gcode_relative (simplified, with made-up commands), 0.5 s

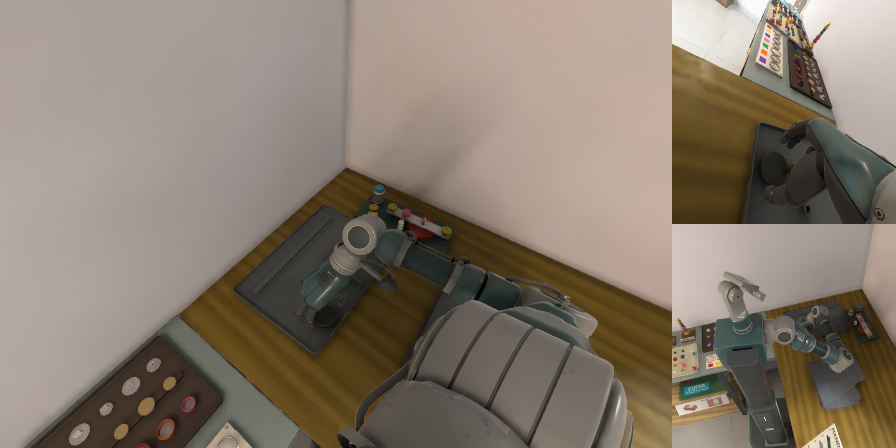R 340 -262 43, 2 0 -100, 23 97 0, 66, tips 15 6 125, 24 87 125, 6 87 125, -10 40 66, -21 39 59. Base. Head -46 48. Camera 106 -61 682, 47 -48 -75, -72 -70 0

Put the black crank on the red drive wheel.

G91 G1 X2.1 Y-3.1 Z-18.3 A0.0 B0.0 C0.0 S66.3
